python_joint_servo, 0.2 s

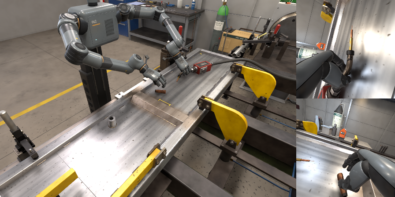R joints 70 43 -99 105 5 -55 131, 590 43 161, 24 37 -90, 97 -10 22, 35, tips 17 21 124, 26 72 125, 6 72 125, -13 40 66. L joints 53 74 -70 93 -135 43 -160, 605 332 117, 13 45 -88, -92 40 7, 3, tips 17 -35 123, 24 -52 124, 6 -57 125, -14 -58 121. Torso joints 851. Camera 1117 -732 787, -49 60 -63, 77 64 1
right.servo_j([1.225, 0.751, -1.736, 1.835, 0.089, -0.958, 2.289])
right.gripper.move(0.035)
right.move_thumb(0.017, 0.021, 0.124)
right.move_index(0.026, 0.072, 0.125)
right.move_middle(0.006, 0.072, 0.125)
right.move_ring(-0.013, 0.040, 0.066)
left.servo_j([0.922, 1.300, -1.229, 1.626, -2.352, 0.748, -2.792])
left.gripper.move(0.003)
left.move_thumb(0.017, -0.035, 0.123)
left.move_index(0.024, -0.052, 0.124)
left.move_middle(0.006, -0.057, 0.125)
left.move_ring(-0.014, -0.058, 0.121)
torso.move(0.851)

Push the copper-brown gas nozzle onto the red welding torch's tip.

right.servo_j([1.194, 0.687, -1.700, 1.832, 0.138, -1.145, 2.399])
right.gripper.move(0.036)
left.servo_j([0.922, 1.302, -1.226, 1.633, -2.357, 0.757, -2.781])
left.gripper.move(0.000)
left.move_thumb(0.018, -0.052, 0.117)
left.move_index(0.024, -0.050, 0.123)
left.move_middle(0.006, -0.046, 0.119)
left.move_ring(-0.013, -0.053, 0.119)
